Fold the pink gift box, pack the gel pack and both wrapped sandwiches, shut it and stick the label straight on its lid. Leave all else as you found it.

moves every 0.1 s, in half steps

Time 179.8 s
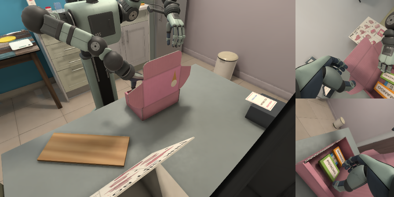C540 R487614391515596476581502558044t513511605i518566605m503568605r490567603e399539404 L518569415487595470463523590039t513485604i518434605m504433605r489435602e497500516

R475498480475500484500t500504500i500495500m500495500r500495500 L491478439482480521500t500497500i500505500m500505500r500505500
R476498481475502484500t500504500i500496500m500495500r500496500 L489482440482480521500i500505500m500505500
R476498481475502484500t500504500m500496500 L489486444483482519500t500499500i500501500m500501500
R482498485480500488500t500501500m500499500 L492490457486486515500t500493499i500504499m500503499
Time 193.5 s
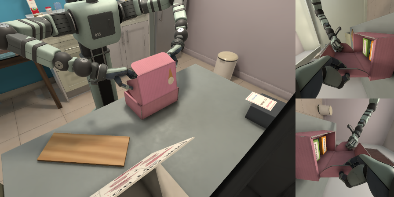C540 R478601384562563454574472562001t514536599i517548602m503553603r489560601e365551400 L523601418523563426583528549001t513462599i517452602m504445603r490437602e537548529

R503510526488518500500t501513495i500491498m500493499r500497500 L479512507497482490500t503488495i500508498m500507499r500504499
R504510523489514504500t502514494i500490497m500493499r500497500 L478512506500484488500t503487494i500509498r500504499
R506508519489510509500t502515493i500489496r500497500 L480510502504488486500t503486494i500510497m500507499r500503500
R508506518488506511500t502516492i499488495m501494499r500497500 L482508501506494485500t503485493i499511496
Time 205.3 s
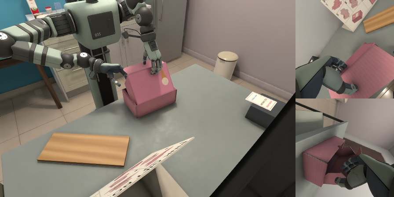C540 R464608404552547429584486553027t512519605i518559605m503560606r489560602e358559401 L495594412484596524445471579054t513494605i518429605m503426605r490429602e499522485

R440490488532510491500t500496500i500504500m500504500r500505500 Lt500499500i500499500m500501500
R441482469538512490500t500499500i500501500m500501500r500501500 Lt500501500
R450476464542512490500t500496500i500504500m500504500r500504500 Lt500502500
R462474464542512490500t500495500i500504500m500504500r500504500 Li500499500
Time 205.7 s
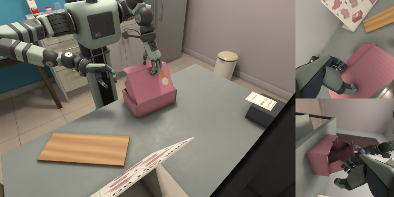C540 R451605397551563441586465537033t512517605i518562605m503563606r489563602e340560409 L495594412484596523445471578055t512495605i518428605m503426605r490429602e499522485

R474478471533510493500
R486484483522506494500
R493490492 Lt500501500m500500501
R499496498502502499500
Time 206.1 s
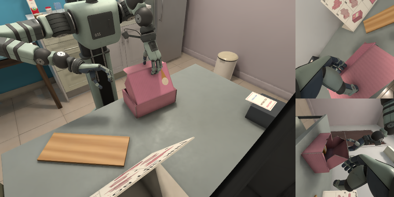C540 R448602393551569448586458529039t512513605i518565605m503565606r489566602e334561414 L495594412484596524445471578056t512496605i518427605m504426605r490429602e499522485

hold
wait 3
R500498504
hold
R502498503
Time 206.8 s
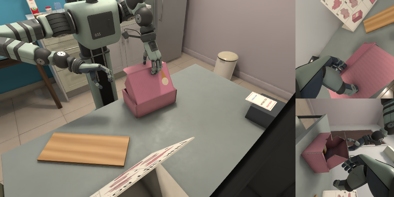C540 R448602394551569448586458528040t512513605i518565605m503566606r489566602e334561414 L495594412484596524445471578057t512496605i518427605m504425606r490429602e499522485

hold
L500500504m500501500
Lt500501500
R503498498501500502500t500498500i500503500m500503500r500502500
R510496490502498503500t500497500r500503500
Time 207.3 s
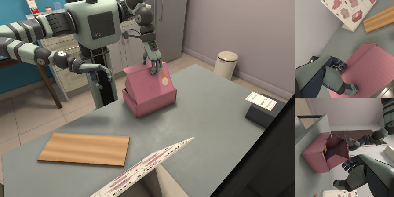C540 R449602393550569448586458528040t512513605i518566605m503566606r489566602e334560413 L495594412484596524445471578058t512496605i518427605m504425606r490429602e499522485

R521496477503498505500t500498500r500502500 Li500497500m500499500r499494500
R532496463504496507500t500496500i500504500m500504500r500504500 Lr499493500
R540496457504496507500t500498500i500502500m500502500r500502500 Li500498500m500499499r499495500
R544496459506498506500t500495500i500505500m500505500r500505500 Lr500499500
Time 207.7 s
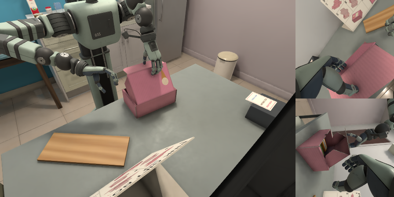C540 R454602387549572451587461529047t512510605i518569605m503570606r489570602e343554408 L495594412484596524445471578059t512497605i518425605m504424606r489424602e499522485

R545500466506498506500t501498500i500502500m500501500r500502500
R546504472504496507500t501495500i500505500m500504500r500505500
R546506476505496509500t500497500i500502500m500502500r500502500e561488477
R549508481506496510500t500494500i500505500m500505500r500505500 Lm500500501
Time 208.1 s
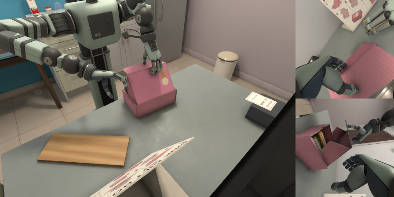C540 R466603378545577456589465529056t513505605i518574605m503574606r489574602e356550402 L495594412484596524445471578060t512497605i518425605m504424605r489424602e499522485

R552510487505494513500t500497500i500502500m500502500r500502500
R552512491504492516500t500495500i500505500m500505500r500505500 Lt501500500
R555514496505490520500t500497500i500503500r500503500
R557518500504490523500t500494500i500506500m501506500r500506500
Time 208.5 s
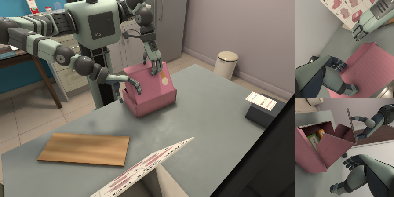C540 R477606376538584462591475534066t513500605i518579606m503578606r489579603e373546400 L495594412484596524445471578060t513497605i518425605m504424606r489424602e499522485

R558520502505488525500t500497500i500503500m501503500r500503500
R562524504505488525500t500495500i500505500m500505500r500505500
R561526507505488525500 Lt500501500
R560528510504490523500t500495499i500505499m500506499r500506500
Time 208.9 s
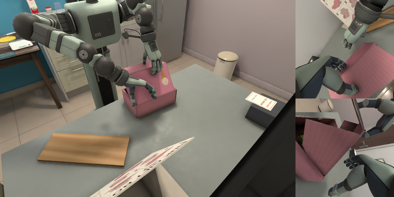C540 R491612376524592469591490541077t512494605i518585605m503583606r489584603e395544401 L495594412484596524445471578060t513497605i518425605m504424606r489424602e499522485

R551532513503492517500t500495499i500505499m500506500r500506499
R533538514502494512500m500505500
R514538513
R499530514
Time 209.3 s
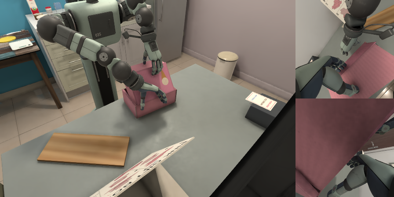C540 R499620379516595472589498545080t512490603i518589604m503589606r489590602e408548404 L495594412483596524445471578061t513497605i518425605m504424606r489424602e499522485

R492520514500500500500 Lm500501499
R492508511
R496502509 Lm499501499
Lt500499500
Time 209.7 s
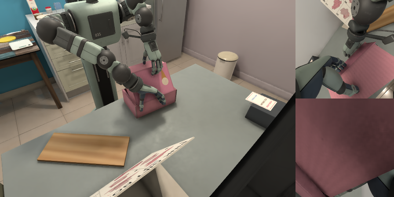C540 R498623381516595472589498545080t512490603i518589604m503589606r489590602e407549404 L495594412484596524445471578060t513498605i518425605m504424605r489424602e499522485

hold
hold
Lm500501501
hold
R498498501
hold
hold
Lm501500500
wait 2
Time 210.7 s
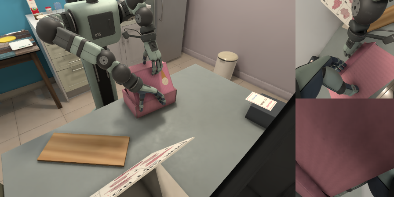C540 R497623381516595472589498545080t512490603i518589604m503589606r489590602e407549404 L495594412484596524445471578060t513497605i518425605m504424605r489424602e499522485

L496504505493504495500
L492510507482508489500
L490516510472510483500m500501500
L488524511465510478500
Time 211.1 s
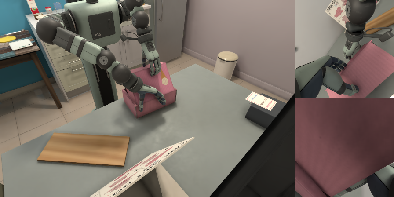C540 R497623381516595472589498545080t512490603i518589604m503589606r489590602e407549404 L494597413495599509448489585059t513497605i518425605m504424605r489424602e502520489

L492532507466508480500t500501500
L497540502470504483500
L498546501476502486500
L500548500479500487500
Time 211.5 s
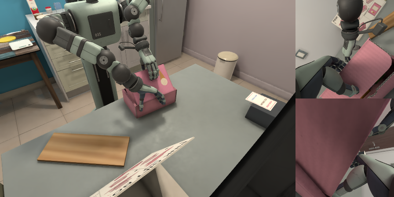C540 R497623381516595472589498545080t512490603i518589604m503589606r489590602e407549404 L493605412507599488451514586061t512499604i518425605m504425605r489424602e505522489

L498546505478500485500m500499500
L495542512475500484500t501498500
L494534515476500486500t501497500
L495524512482500489500t501496500
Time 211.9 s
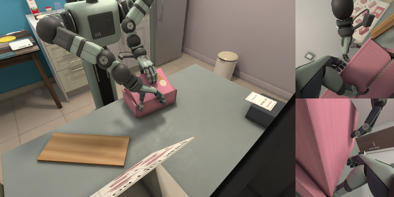C540 R497623381516595472589498545080t512490603i518589604m503589606r489590602e407549404 L492613414517594471454534582064t512500604i518423605m504423605r489424602e503527484

L498512505491500496500m499501500
Lt501495501
hold
Li500502500m500502500
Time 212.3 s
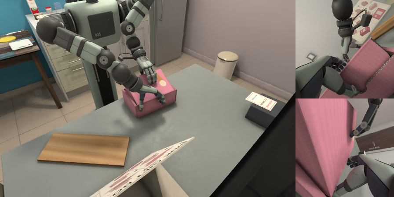C540 R497623381516595472589498545080t512490603i518589604m503589606r489590602e407549404 L492613414517593468454536581063t512499604i518423605m503423605r489424602e502528483

Lt501495500i499503500
L501502502t501495500m500503500
hold
Lt501495501
Li500503501
Lt501494501i500504501m500504501
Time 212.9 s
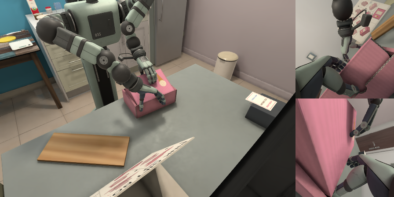C540 R497623381516595472589498545080t512490603i518589604m503589606r489590602e407549404 L492613414517593468454536581062t512498605i517423605m503423605r489424602e502528483

hold
hold
L501504502502498499500
Lm500504500
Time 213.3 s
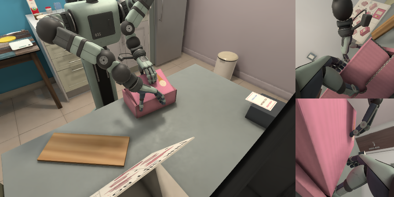C540 R497623381516595472589498545080t512490603i518589604m503589606r489590602e407549404 L492613414518593468454537581061t513497605i517424606m503423606r489424602e502528482

hold
Lt501494500i500504500
Lm500505499
hold
Li501504500
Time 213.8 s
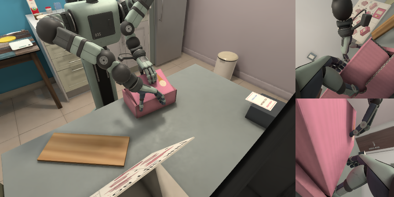C540 R497623381516595472589498545080t512490603i518589604m503589606r489590602e407549404 L492613414518593468454537581061t512497605i517424605m503424605r489424602e501528482

L501502502
Li500505500
hold
hold
Lt501494500m501505500
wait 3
Li500504500
Lt501494500m500505500
hold
hold
Lm500506500
hold
hold
L499500503505500502500t501495500i499503501m499504500r500499500
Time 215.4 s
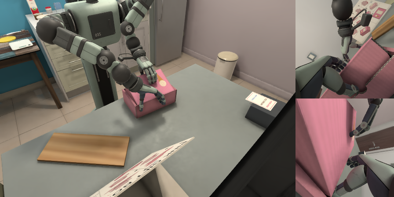C540 R497623381516595472589498545080t512490603i518589604m503589606r489590602e407549404 L492613414518593468454536581060t513497604i518424605m504424605r489424602e501528482

L498498505510500506500
L498494508515498510500t501500501i499499501m499501500r500496500
L498490508520498512500t501497500i500502500m500504500r500499500e516494516
L499490510526498513500t501502500i500499500m500501500r500497500e519496517
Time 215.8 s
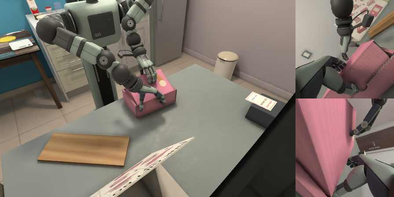C540 R497623381516595472589498545080t512490603i518589604m503589606r489590602e407549404 L491612415511597480451523584061t513495605i517422606m503422605r489421602e504526485

L497494511530498517500t499504500i500501500m500502500r500499500
L497500511538498522500t499509500i500497500m500499500r500496500
L498506508543500524500i500497501m500500501r500496500
L499514507541500523500m500501501
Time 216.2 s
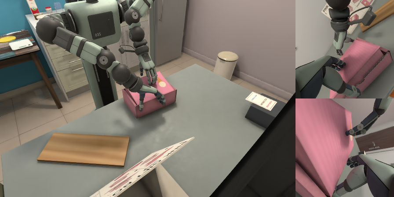C540 R497623381516595472589498545080t512490603i518589604m503589606r489590602e407549404 L490612417496600508450492586074t513504605i517417606m503416605r489417602e506525487

L498522505532500521500i500499500
L498522505521500513500
R499498503 L498520505511500508500i500500499
Li500498499
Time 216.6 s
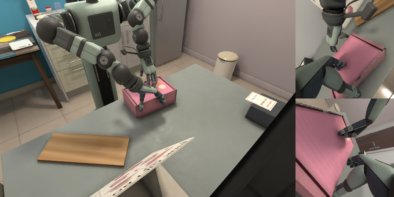C540 R497623381516595472589498545080t512490603i518589604m503589606r489590602e407549404 L490615418488597519451477584073t513504605i517420607m503416605r489416602e506528485

hold
L498510505
Lm501504501
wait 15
Lm501504502
hold
hold
hold
hold
hold
hold
hold
hold
Lm500503501
hold
hold
Lm501503500
hold
hold
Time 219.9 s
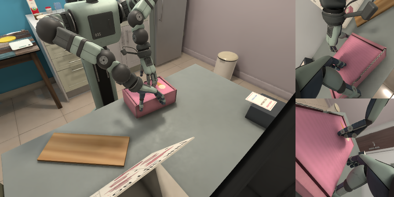C540 R497623381516595472589498545080t512490603i518589604m503589606r489590602e407549404 L490615418488598519451478584073t513504605i517421607m503417605r489416602e506529485

hold
Li500496498
Li501495497
Li501494497
Li501494496m500503502
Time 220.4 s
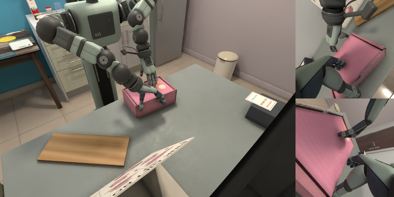C540 R497623381516595472589498545080t512490603i518589604m503589606r489590602e407549404 L490615418488597519451478584075t513504605i518417605m504418605r489416602e506529485

L498508505
Li500500501
Li500502502m500501501
hold
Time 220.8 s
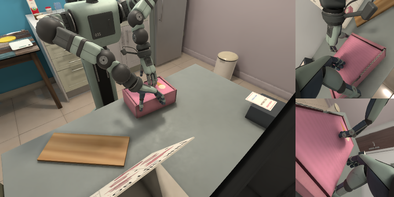C540 R497623381516595472589498545080t512490603i518589604m503589606r489590602e407549404 L490615418488597519451478584075t513504605i518415605m503418605r489416602e506529485

Li500503501
hold
Lm500501501
Lm500500501
hold
hold
hold
hold
hold
Lm500499501
hold
hold
Lm500499500
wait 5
R501498502 L500498504i499500500
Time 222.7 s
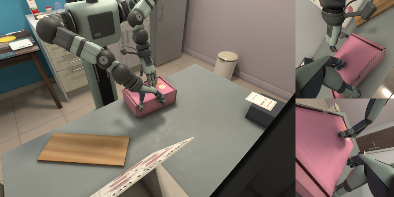C540 R497623381516595472589498545080t512490603i518589604m503589606r489590602e407549404 L490615418488597519451477584075t513504605i518417605m503417605r489416602e506529485

R502496499 L501484506t500498500i500501500m500502501r500502500
R502494499 L511462508503508501500m500502500r500503500
R503492501 L522442511500518500500t500490501i500505501m500504500r500505500
R503490501 L538436518500532500500t500499500i500501500m500501500r500501500
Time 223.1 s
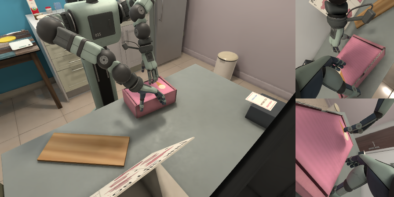C540 R498622380516595472589498545080t512490603i518589604m503589606r489590602e408548404 L493608419489597521457476587070t513501605i518419606m503419605r489419602e507524489

R503492501 L553438525500544500500t500497500i500503500m500503500r500503500
R504494500 L563442526500548500500t500499499i500502499m500505500r500504500
R503492498 L565446525496546497500i500503500e536494556
R502488499 L566460520486530492500t500498500i500501500m500501500
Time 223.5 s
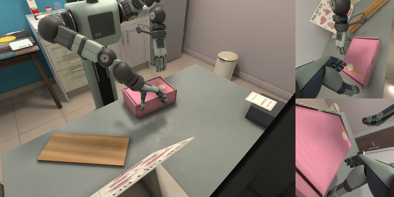C540 R499621380516595472589498545080t512490603i518589604m503589606r489590602e409548404 L506595424498597523488477597062t513498604i518422605m504423605r489423602e514520502

R500486500 L570476514475512489500t500490500i500505500m500503499
R499484503 L569494509464496486500t500499500i500502500m500501500
R497484504 L572506505456482483500t500501500
R497484504 L574512504453478483500
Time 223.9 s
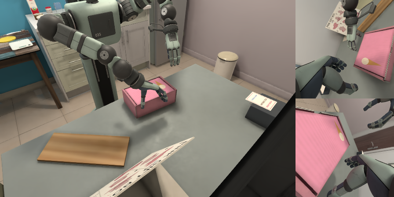C540 R499617380516595472589498545080t512490603i518589604m503589606r489590602e408546405 L522593425509600497486504599057t513494605i518425606m504425605r489424602e524523517

R498484501 L571514504453478483500
R498484501 L571512504453478483500
R497482502 L572512501453478483500t500501500
R497482502 L570512502453478483500
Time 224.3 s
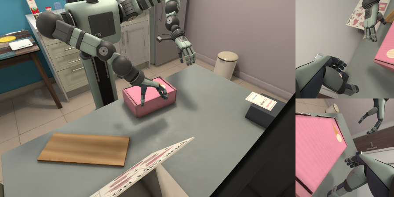C540 R499614380516595472589498545080t512490603i518589604m503589606r489590602e408544405 L539595424524591466474540588059t513496605i518425606m504425605r489424602e532533528

R497484502 L572514501452476481500
R497484502 L572514501452476481500
R497484499 L572514501453478483500e519580489
R497484499 L571512499455478482500e513578465
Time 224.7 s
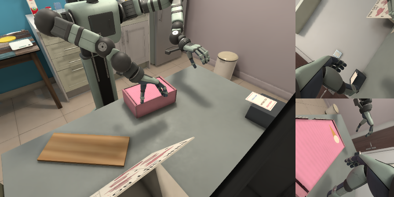C540 R499611380516595472589498545080t512490603i518589604m503589606r489590602e407542405 L556598424543570443467571562059t513497605i518425606m504425605r489424602e537549530

R498484501 L566512499455478482500
R497488502 L547508499464484486500
R497492502e499506498 L529502498475490489500
L512498498
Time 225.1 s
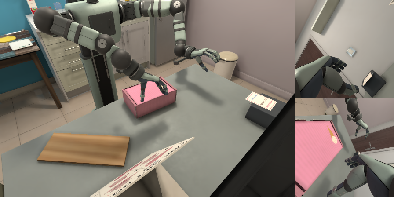C540 R499608380516595472589498545080t512490603i518589604m503589606r489590602e407541405 L569600424558549435468587537059t513497605i518425606m504425605r489424602e537561520

L501496497495500498500
R497498502 L495496498497500499500
L496498500
hold
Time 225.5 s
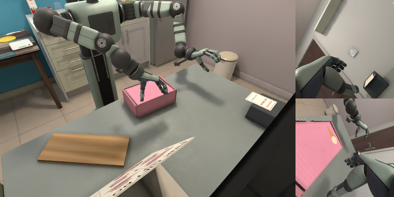C540 R499608380516595472589498545080t512490603i518589604m503589606r489590602e407541405 L569600423558547434469588535059t513497605i518425606m504425605r489424602e537562519

hold
hold
L496496500
R496500500 L493496499
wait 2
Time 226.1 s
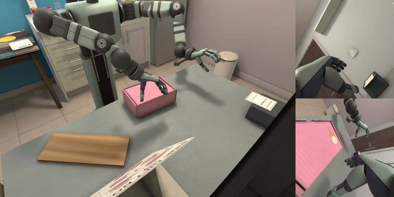C540 R499608380516595472589498545080t512490603i518589604m503589606r489590602e407542405 L569600423558547434469588535059t513497605i518425606m504425605r489424602e537561519

hold
hold
B507502500
B518504500
L503502496 B529507500
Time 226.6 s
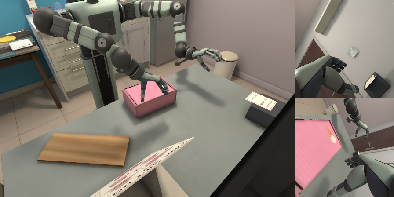C540 R501607378516594471589498545080t512490603i518589604m503589606r489590602e409542403 L570599422559547434469588535059t513497605i518425606m504425605r489424602e540561516

B537509501
B540510501
R499498503 B538509500
B533508500
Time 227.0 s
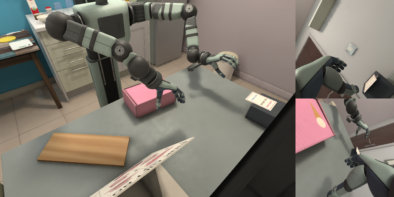C540 R516609366516595472589499545080t512490603i518589604m503589606r489590602e423542392 L586601409558548434468588535059t513497605i518425606m504425605r489424602e553562505

B524506500
B512503500
hold
hold
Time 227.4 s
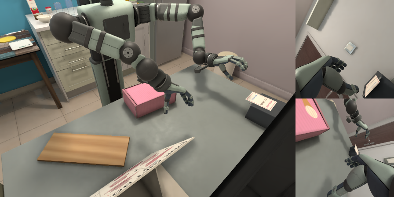C540 R521608362516595472589499545080t512490603i518589604m503589606r489590602e428541388 L591600406558547434469588535059t513497605i518425606m504425605r489424602e559561501

hold
hold
hold
hold
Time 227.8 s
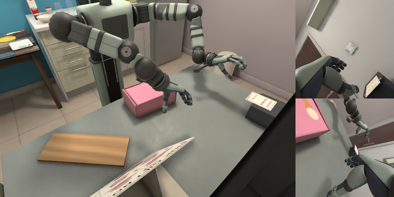C540 R521608363516595472589498545080t512490603i518589604m503589606r489590602e428542388 L590600406559547434469588535059t513497605i518425606m504425605r489424602e558561501

hold
hold
hold
hold
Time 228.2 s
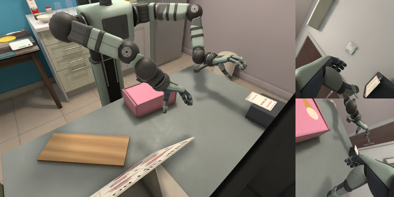C540 R520608363516595472589498545080t512490603i518589604m503589606r489590602e428541388 L590600406559547434469588535059t513497605i518425606m504425605r489424602e558561501

hold
L499504498t500498500i500502500m500502500r500502500
L500512496t500496500i500501500m500501500r500505500
L504520491t501486500i500507500m500504500
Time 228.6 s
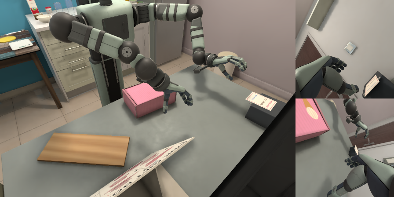C540 R521608363516595472589498545080t512490603i518589604m503589606r489590602e428542388 L591601405559547434469588535057t513496605i518426606m504426605r489426602e558562500

L508528489t500499500i500501500m500503500r500502500
L509532488t500498500i500504500m500505500r500503500
L508534486t499499500i500504500m500505500r500505500
L508532486i500504500m500505500
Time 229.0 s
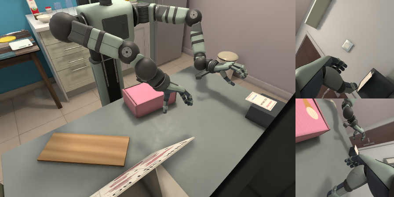C540 R521608363516595472589498545080t512490603i518589604m503589606r489590602e428542388 L593607403559547434469588535049t513491605i518429606m504430605r489429602e557568496

L508532486t500496500i500504500m500505500r500505500
L509532488t500496500i500504500m500504500
L508530489t501495499i500504499m500502499
L505520493t501485497i500509498m500505499
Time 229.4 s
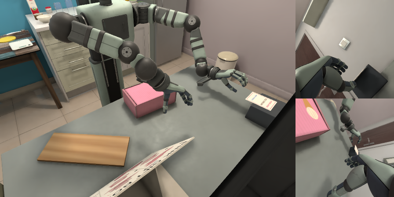C540 R521608363516595472589498545080t512490603i518589604m503589606r489590602e428541388 L596616399559547434469588535037t513486605i518435605m504436605r489435602e555574492

L502512495t500499500i500501500m500501500r500501500
L499506498
hold
hold
